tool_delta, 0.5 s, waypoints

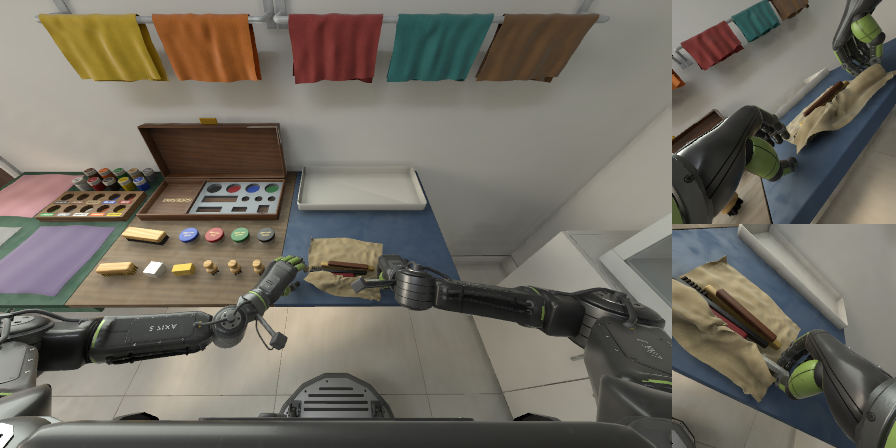R 131 584 296, 0 100 4, 0 -4 100, 11, tips 17 36 123, 20 62 125, 5 62 126, -13 54 122, -27 57 110. L -102 577 307, 30 81 51, -41 59 -70, 30, tips 15 -24 124, 21 -69 125, 4 -69 126, -13 -70 122, -28 -72 109. Base. Head 0 49. Camera 1404, 0 75 66, 100 0 0

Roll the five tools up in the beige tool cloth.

R500500500500500500489t503531485i499480492m500489496r500500500l500500500 L518504487500505506501t500500501i500500500l500500500
